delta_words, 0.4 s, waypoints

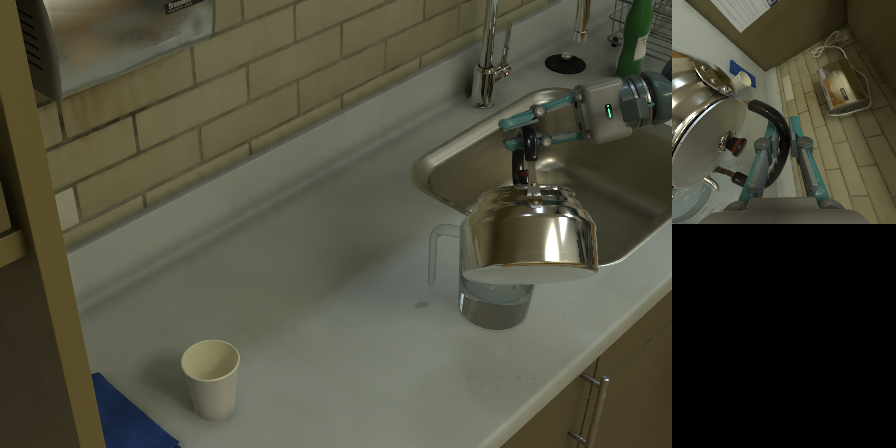R 220 609 1008, -97 22 -14, -26 -87 43, 12. Base. Camera 954, 0 60 80, 100 -1 0

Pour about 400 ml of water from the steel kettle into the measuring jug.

R right 1 up 3 near 35 tipaway 15 ccw 1 close 12 B500500500
